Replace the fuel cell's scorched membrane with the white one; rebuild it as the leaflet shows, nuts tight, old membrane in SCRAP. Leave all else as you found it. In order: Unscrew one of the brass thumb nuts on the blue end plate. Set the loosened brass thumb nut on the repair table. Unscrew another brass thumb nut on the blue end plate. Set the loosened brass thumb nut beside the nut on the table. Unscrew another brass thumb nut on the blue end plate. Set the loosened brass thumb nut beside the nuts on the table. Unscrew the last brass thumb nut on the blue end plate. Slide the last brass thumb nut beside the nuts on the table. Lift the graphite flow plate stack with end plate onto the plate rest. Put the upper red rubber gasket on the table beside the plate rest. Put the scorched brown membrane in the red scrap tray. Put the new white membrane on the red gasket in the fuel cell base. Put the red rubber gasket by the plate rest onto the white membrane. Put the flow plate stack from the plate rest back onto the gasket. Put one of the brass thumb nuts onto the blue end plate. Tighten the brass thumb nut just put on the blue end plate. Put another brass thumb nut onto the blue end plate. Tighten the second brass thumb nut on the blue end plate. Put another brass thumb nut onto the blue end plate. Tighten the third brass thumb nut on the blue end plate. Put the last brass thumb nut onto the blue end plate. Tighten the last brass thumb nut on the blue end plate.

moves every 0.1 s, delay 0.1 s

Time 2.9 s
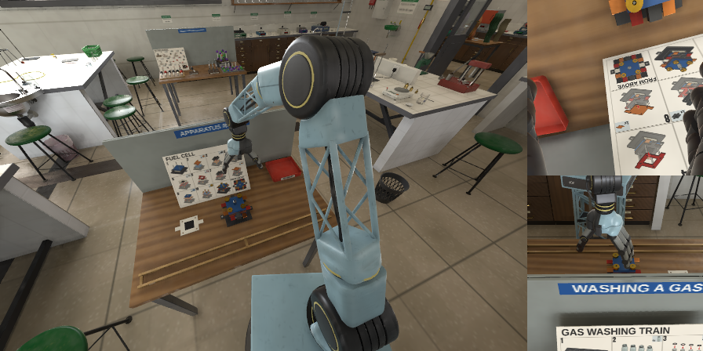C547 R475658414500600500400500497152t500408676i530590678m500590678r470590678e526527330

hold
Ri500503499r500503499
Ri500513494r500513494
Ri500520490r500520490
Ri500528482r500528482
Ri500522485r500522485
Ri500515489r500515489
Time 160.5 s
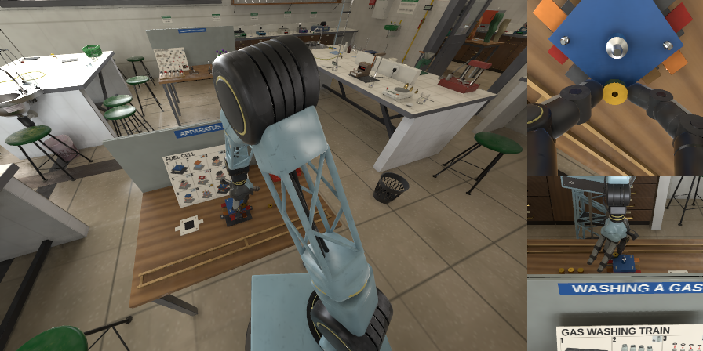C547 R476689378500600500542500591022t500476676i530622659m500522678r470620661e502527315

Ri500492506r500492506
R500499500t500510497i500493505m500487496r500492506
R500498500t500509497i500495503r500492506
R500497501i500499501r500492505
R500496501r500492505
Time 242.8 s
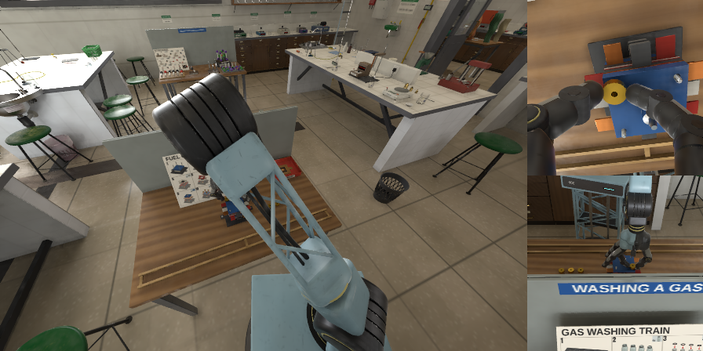C547 R454689388500600500599500514021t500476675i530611668m500521677r470611668e481538311

R501500500500453500500t500498500m500500499
R500500500501448500500
R500500499501448500500
R500499500500449500500
R500499500500449500500t500501499
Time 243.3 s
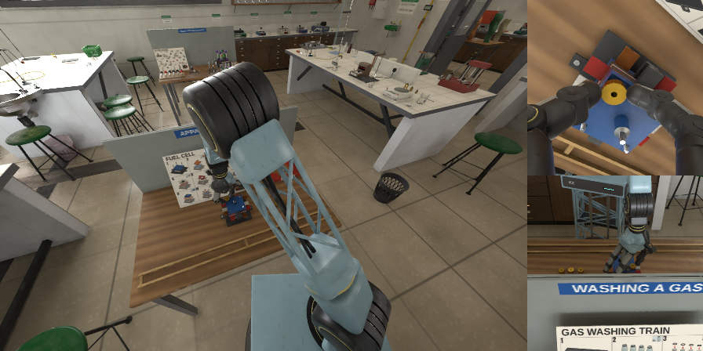C547 R454689388500600501553499585024t500474675i530612667m500522676r470611668e489535317

R500499500500449500500t500501500
R500500500500449500500t500498501i500513490m500502502r500513489
R500500500500449500500m500499502
R500500500500452500500t500497501
R500499500500470500500t500499500m500500501
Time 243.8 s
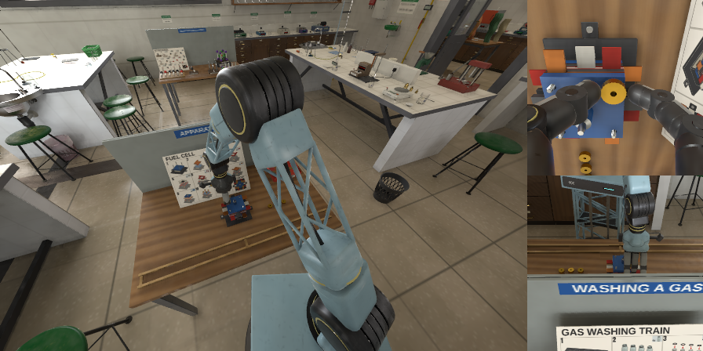C547 R453689388500600501461499592026t500473675i530622659m500522678r470622659e500534325

Rt500514496i500499500m500481493r500498502
Rt500501500i500501499m500498500r500501500
Ri500501499m500499500
R500500500500504500500t500512496i500498502m500479491r500497502
R500500500500521500500t500526489i500493506m500461478r500493506
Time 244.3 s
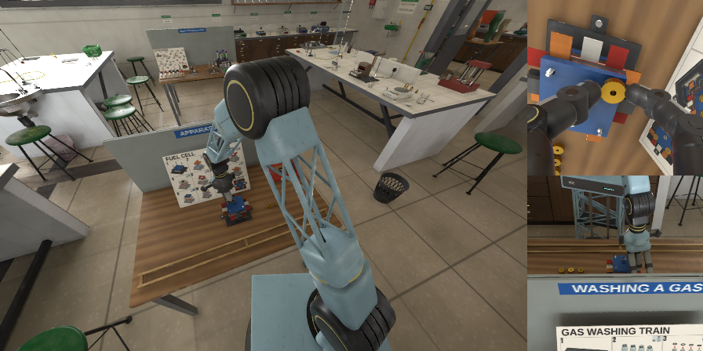C547 R453689388500600501446499584023t500474675i530624657m500520678r470624657e503534327

R501500500499541500500t500531485i500493506m500454472r500493506
R501500499499550500500t500529487i500492506m500458475r500492506
R501500499500552500500t500527488i500492506m500459477r500492506
R500500499500552500500t500526489i500492506r500492506
R500501499500551500500t500525489i500492505m500460478r500492505
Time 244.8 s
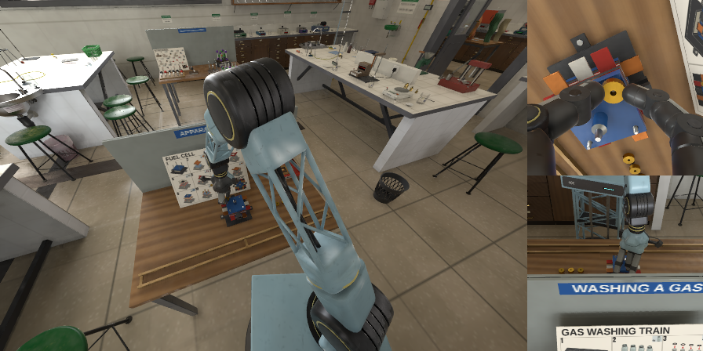C547 R454689388500600500522500598017t500477674i530614666m500517677r470613666e496534322

R500501500500551500500t500523490i500492505m500461479r500492505
R500501500500551500500t500522491i500493505m500463481r500493504
R500501500500551500500t500511496i500499501m500481492r500500501e476506482
R500502500500552500500t500499500i500504497m500500501r500505497
R499503499500540499500m500501500r500505497
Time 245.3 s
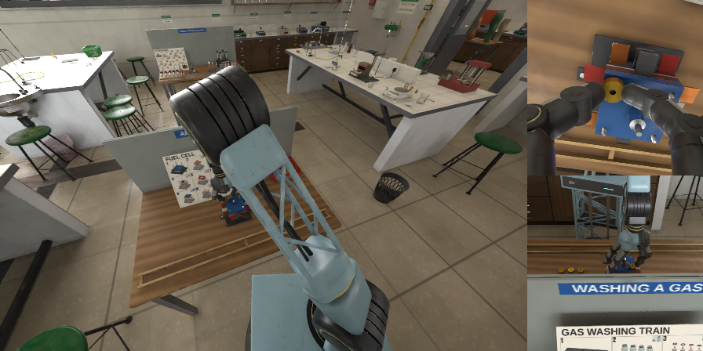C547 R454688388499600500593501538015t500478674i530605672m500517677r470607671e485536314

R499503500500519499500m500501500r500503497
R500502500501492499500t500498500m500500499r500501499
R500502500501467500500t500498500m500500499r500501499
R500501500500452500500t500497500m500501499r500501499
R500500500500448500500t500497500r500501499
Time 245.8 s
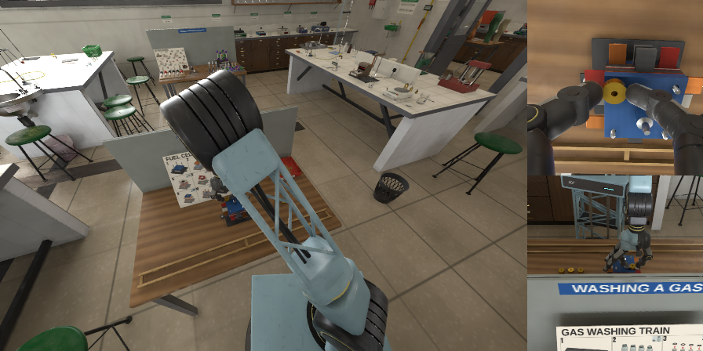C547 R454689388500600500591500541022t500475674i530610668m500521677r470603673e483537312

R499499500500448500500m500501500
R500500500500449500500
R500500500500449500500t500501500r500507496
R500500500500449500500t500501501i500506496m500503501r500515490
R500499500500449500500t500498502i500515489m500501501r500525481
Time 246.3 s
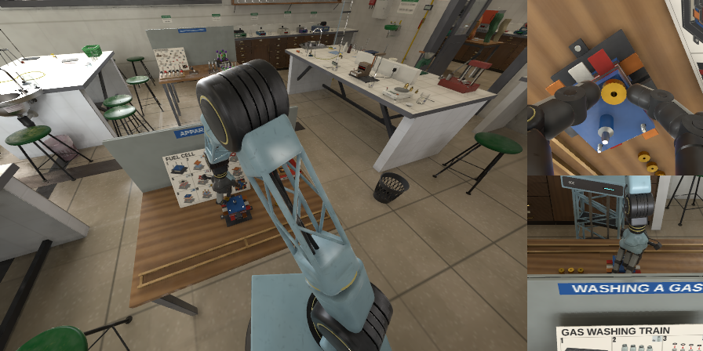C547 R453689388500600500518500598025t500473674i530610668m500522677r470601675e493535320

R500499500500449500500t500501502m500497501
R500499500500452500500t500503501
R500500500500471500500
R500500500500494500500t500502500m500499500
R500500500500521500500t500510497i500499500m500484494r500504496
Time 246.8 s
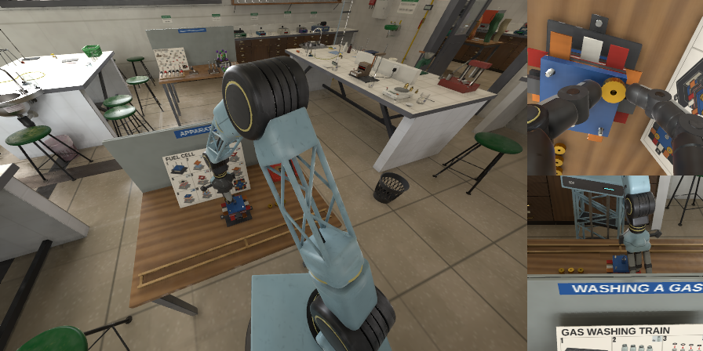C547 R453689388500600500447500585023t500474676i530623658m500521678r470619662e502534327

R500500500500541501500t500519492i500496503m500470486r500501500
R500500499500551501500t500523490i500492506m500466483r500496503
R500500499500552500500t500519492i500493506m500472486r500494505
R500500500500552500500t500518493i500495504m500473487r500492506
R500500500500551500500t500517494i500497502m500473488r500492505
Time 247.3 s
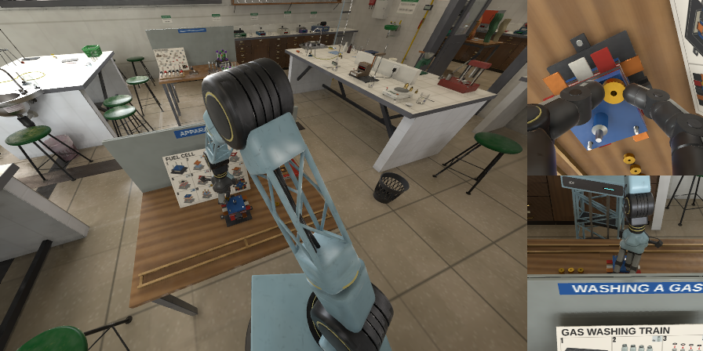C547 R454689388500600500522500598017t500477675i530612668m500518677r470615665e495534321

R500500500500551500500r500494504
R500500500500552500500t500516494m500475489r500495503
R500500500500552500500t500508498m500488496r500501500
R500500500500551500500t500500499i500502499m500499500r500503498
R500500500500539500500t500499500m500501500
